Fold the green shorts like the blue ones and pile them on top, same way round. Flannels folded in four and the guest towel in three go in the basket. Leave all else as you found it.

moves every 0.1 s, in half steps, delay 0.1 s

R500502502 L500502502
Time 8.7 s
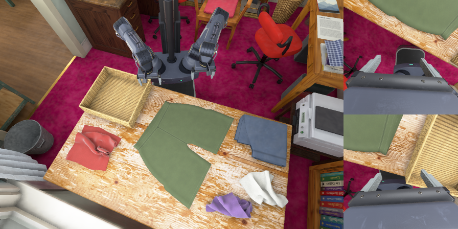C566 R461722403500600500400500496110e424673471 L542719410500600500400500496110e568672483

R500498502 L500498502
R499490502e500488500 L499490502e500488498
R499478502e500476500 L499480502e500476498
R499468502e500464500 L500470502e500464498
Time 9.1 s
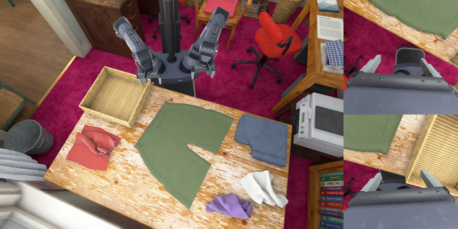C566 R461720403500600500400500496110e424672471 L542717410500600500400500496110e568672483

R500460502e501460498 L500460502e500460498
R500450502e501456498 L500448502e498456499
R500450502e501458498 L499448502e497456497
R500454502e502458500 L499454502e500458498
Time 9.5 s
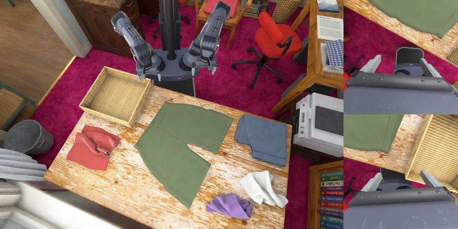C566 R461710403500600500400500496110e424664471 L542707410500600500400500496110e567663483

R499460502e502458500 L500460502e500458498
R499460502e502458500 L500460502e500458498
R500458502e500458498 L499458502e500458498
R500462502e500458498 L499462502e500458498
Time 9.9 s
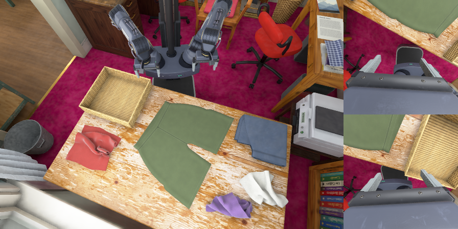C566 R461701403500600500400500496110e424655471 L542698410500600500400500496110e567654483

R500460502e502456500 L500460502e500456498
R499458502e502456500 L500458502e500456498
R500458502e500458498 L500458502e500458498
R500460502e500460498 L499460502e500458498
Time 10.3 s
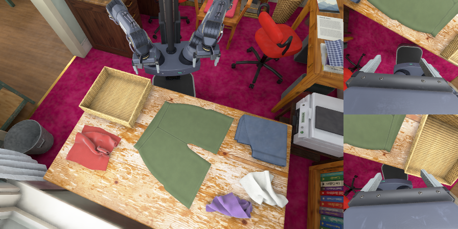C566 R461692403500600500400500496110e424645471 L542689410500600500400500496110e567645483

R499460502e502458500 L499462502e500458498
R499460502e502458500 L499460502e498458499
R500460502e502458500 L500458502e498458499
R500462502e500458498 L500460502e500458498
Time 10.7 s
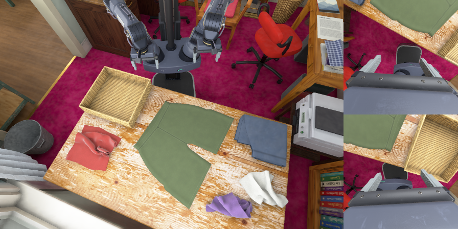C566 R461683403500600500400500496110e424637471 L542680410500600500400500496110e567636483

R500458502e500456498 L500460502e500456498
R499460502e500456500 L500460502e500456500
R499468502e500458500 L499468502e500458500
R499478502e500466500 L499480502e500466500
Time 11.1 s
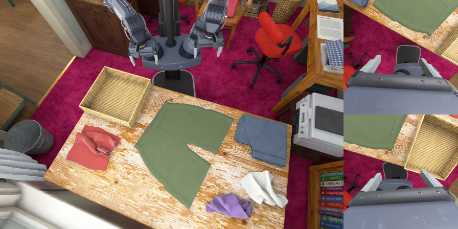C566 R461674403500600500400500496110e424627471 L542671410500600500400500496110e567627483

Re500482500 L500490502e500482500
R500498502
hold
hold
